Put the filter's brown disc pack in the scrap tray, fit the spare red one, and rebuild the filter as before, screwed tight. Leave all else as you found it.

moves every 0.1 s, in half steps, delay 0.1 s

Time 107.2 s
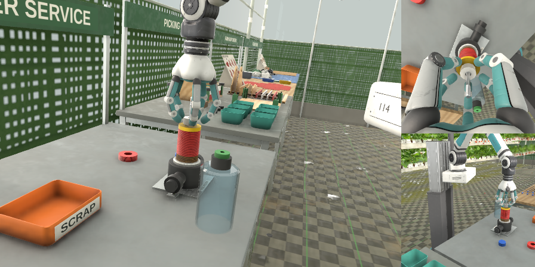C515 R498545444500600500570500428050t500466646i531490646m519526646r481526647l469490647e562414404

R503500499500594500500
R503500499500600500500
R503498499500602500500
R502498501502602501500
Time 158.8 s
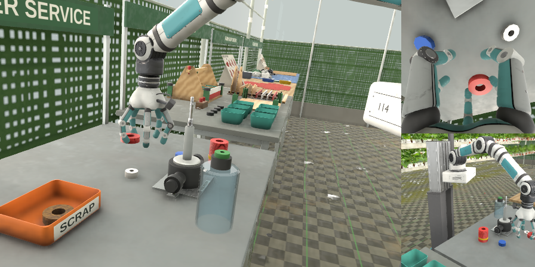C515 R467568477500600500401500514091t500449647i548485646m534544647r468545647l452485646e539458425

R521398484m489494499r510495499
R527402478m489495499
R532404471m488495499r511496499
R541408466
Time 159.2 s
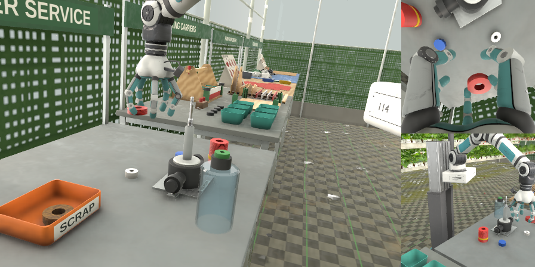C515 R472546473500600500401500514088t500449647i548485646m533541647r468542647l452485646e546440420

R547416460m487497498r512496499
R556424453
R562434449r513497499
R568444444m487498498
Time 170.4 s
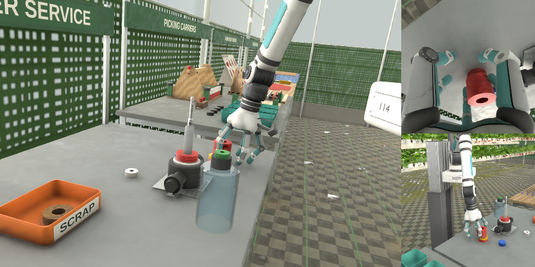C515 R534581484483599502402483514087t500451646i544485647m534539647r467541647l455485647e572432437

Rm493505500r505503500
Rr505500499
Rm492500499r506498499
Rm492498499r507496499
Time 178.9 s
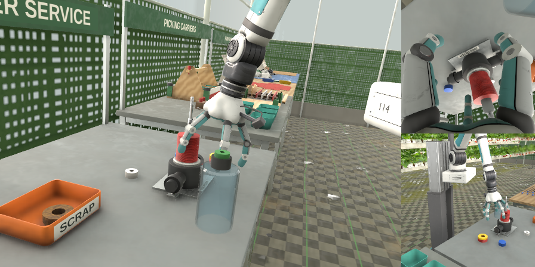C515 R515564441479598503403478514144t500422647i578475647m548566647r453565647l422475647e566413409

R543476540498500493500t500504499i491503499m494491499r507491499l510503499
R530484567499502491500t500504500i491503500m494491500r507491500l510503500
R518492588500502489500t500505500i490503500m493491500r507491500l510503500
R505500596498500489500t500507500i490503500m493491500r506491500l510503500
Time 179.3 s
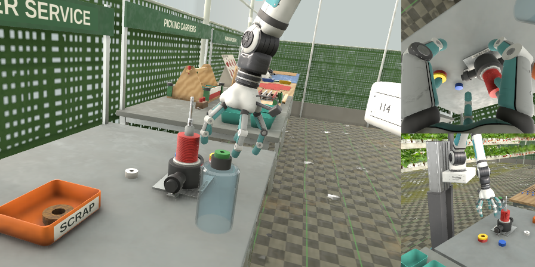C515 R524559450483599502403483514122t500428647i566479647m541555647r460555646l434479647e573411411

R496508597498500489500t500508500i490503500m493491500r507490500l510503500
R491518597500502487500t500508500i490503500m493491500r507490500l511504500
R489528592500502487500t500508500i489503500m493491500r507490500l511504500
R488540579500500489500t500508500i489504500m493490500r507491500l511504500
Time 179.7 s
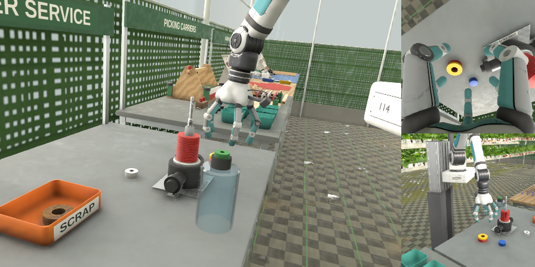C515 R524561472492600501401492515099t500437647i555482647m533545647r468544647l446482647e570419422

R489550564499500491500t500508500i489504500m497496500r503496500l510503500
R492546538500500494500t500509500i495502500m497496500r503496500l505502500
R497534514501500496500t500510500i495501500m498497500l504501500
R499516502t500504500m499499500r501499500
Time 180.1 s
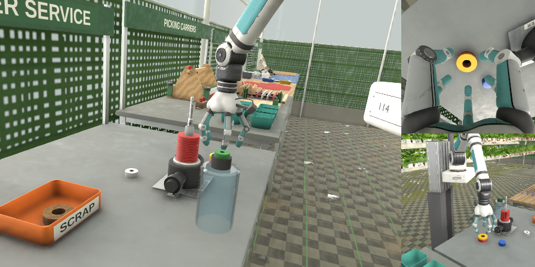C515 R522571486500600499401500515080t500447647i543486647m527537647r473537647l457486647e564433433

Rt500508498i486504496m492489497r508489497l513504496
Rt500502500i499500500m499499500r500499500l501500500
Rt500504500i502500500
Rm503504501
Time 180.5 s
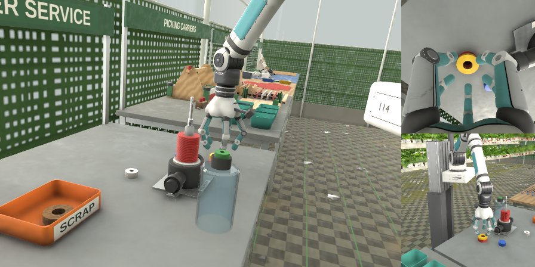C515 R521574486500600500401500515064t500455646i535488645m522531646r478530645l465489645e563435434

hold
R503498497
Rr500501500
R501498496
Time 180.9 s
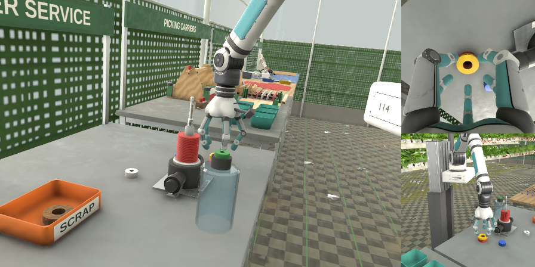C515 R522574486500600500401500515069t500457647i541487647m525535647r475534646l460487647e563434434

hold
hold
hold
R503510499
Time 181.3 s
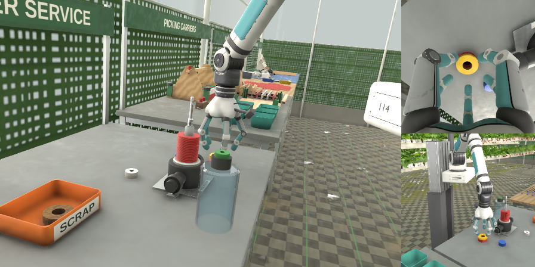C515 R522574486500600500401500515070t500457647i541487647m525535647r475535646l460487647e563434433

R504526501
R504538501
R503540499
R503532499
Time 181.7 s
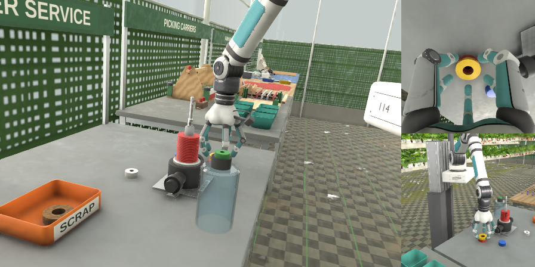C515 R522581486500600500401500515070t500457647i541487647m525535647r475535646l460487647e562438435

R503522499t500502500i498500500m499499500r501499500l502501500
R503510499500502500500t500505500i495501500m497496500r503496500l506502500
R501500498500504500500t500508500i492502500m495493500r505493500l509503500
R501496498t500510500i490503500m494491500r506491500l511504500
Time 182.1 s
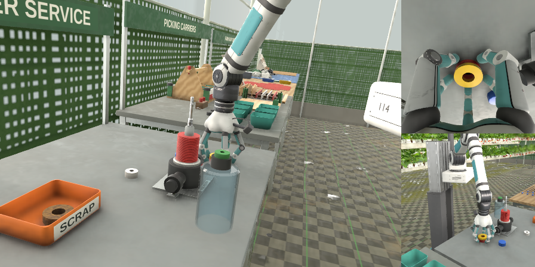C515 R522585487500600500401501516065t500460647i538487647m524533647r476533646l463488647e560442437

R503498499500504500500t500511500i490504500m494491500r506491500l506502500
R503498499500504500500t500505500i495502500m497496500r503496500l506502500
Rt500502499i497501499m497497499r502497499l505502498
R501500498500502500500t500507496i490503495m493490495r507491495l513504494
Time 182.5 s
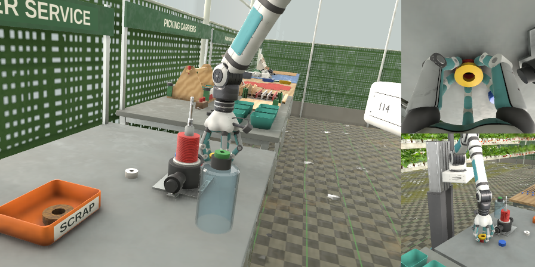C515 R522585487500600500402500519052t500467648i532490647m520528648r480528648l468490648e560442437

Rt500512494i484505492m489485491r511485492l519506491
Rt500514494i482506492m488484491r511484492l520506491
Rr511485492
R503494499
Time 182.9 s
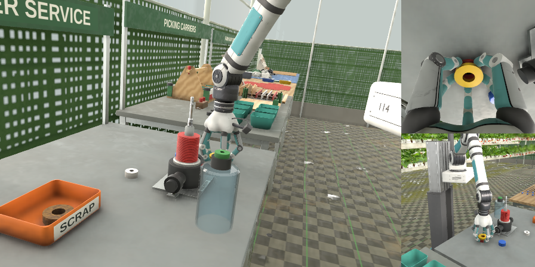C515 R522585487501600500402501520050t500467646i531490646m520527646r481526646l469490647e560442437

R503486499502496501500
R501474498502492501500
R501450496500494500500
R500426494
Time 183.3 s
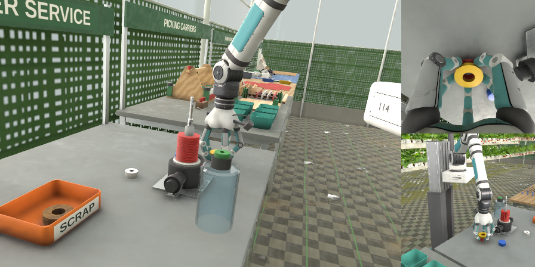C515 R522581486500600500401500516050t500467646i531490646m520527646r481526646l469490647e561440436

R496408488
R490400481500502500500
R485398471
R482400463
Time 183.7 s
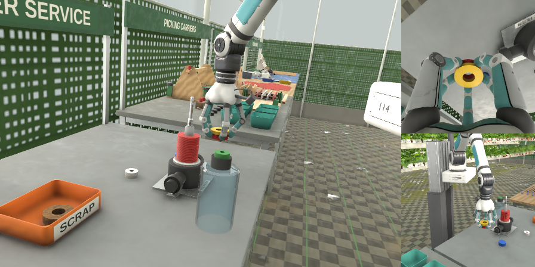C515 R520561483500600501401500517049t500467646i531490646m520527646r481526646l469490647e565428429

R477406453498502499500
R473410447
R469416439
R467422434500502500500
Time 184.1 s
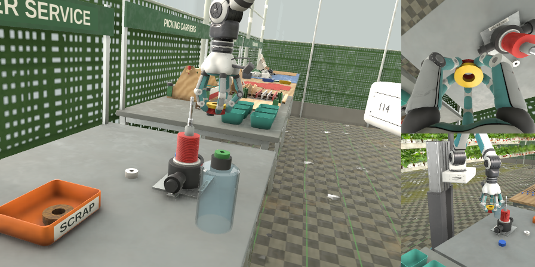C515 R514540473500600500402500518049t500467646i531490646m520527646r481526646l469490647e569416417

R465430429
R462436426
R459448422
R459462422497502501500
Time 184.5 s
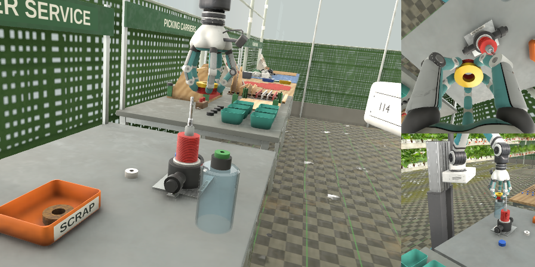C515 R506526457500600501402500518049t500467646i531490646m520527646r481526646l469490647e573408405

R468482437
R476502455
R488524476
R497540490500500500500
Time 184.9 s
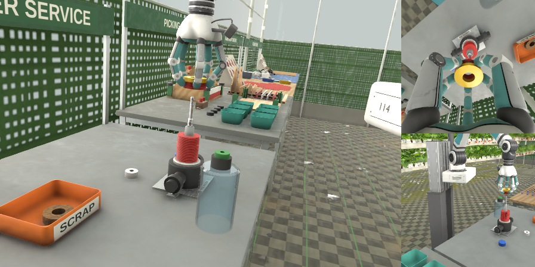C515 R499524444500600500402500519049t500467646i531490646m520527646r481526646l469490647e572406399

R501556496
R503566499m487486492l520505491
R502564501
R502556501
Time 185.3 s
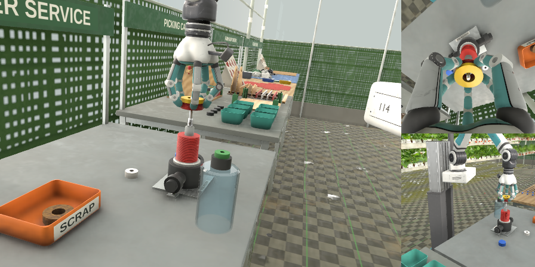C515 R498537444501600500402501519050t500467646i531490646m520527646r481526646l470490647e567410401

R502546501
R503538499
R503532499
R503530499
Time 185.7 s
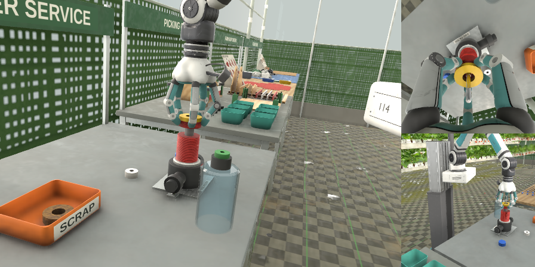C515 R498547444501600500402501519050t500467646i531490646m519527646r480526646l470490647e562414405

R503522499
R502514501
R502506501500502500500
Rt500510496i487503495m491489494r509489494l515504494
